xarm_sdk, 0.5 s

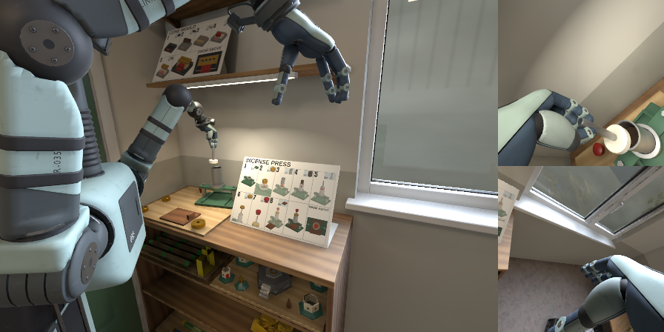R 474 -209 511, 0 0 -100, 100 0 0, 81, tips 13 -10 103, 18 89 104, 3 90 105, -11 90 102. L 373 578 310, 0 0 -100, -58 -81 0, 0, tips 13 -33 104, 20 -50 106, 5 -40 104, -9 -36 47. Base. Camera 297 -560 507, 21 94 -26, 97 -23 -5
right.set_servo_cartesian([474.4, -208.6, 510.5, -179.9, 0.0, 90.0])
right.set_gripper_position(850)
right.move_thumb(12.5, -10.3, 103.3)
right.move_index(17.8, 89.0, 104.3)
right.move_middle(3.3, 89.6, 105.3)
right.move_ring(-10.6, 89.9, 102.2)
left.set_servo_cartesian([372.8, 578.1, 309.9, 179.8, -0.1, -35.6])
left.set_gripper_position(0)
left.move_thumb(13.3, -32.5, 104.0)
left.move_index(20.5, -49.7, 106.0)
left.move_middle(5.2, -39.7, 103.6)
left.move_ring(-8.9, -36.3, 46.7)
base.move(0.0, 0.0, 0.0)

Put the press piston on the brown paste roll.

right.set_servo_cartesian([473.7, -207.7, 511.0, -179.9, 0.1, 90.0])
left.set_servo_cartesian([381.2, 575.7, 300.4, 179.9, -0.3, -35.6])
left.move_thumb(14.5, -47.3, 98.2)
left.move_index(17.5, -36.2, 100.8)
left.move_middle(5.2, -39.7, 104.7)
left.move_ring(-8.9, -35.5, 47.2)
base.move(0.1, 0.0, 0.0)
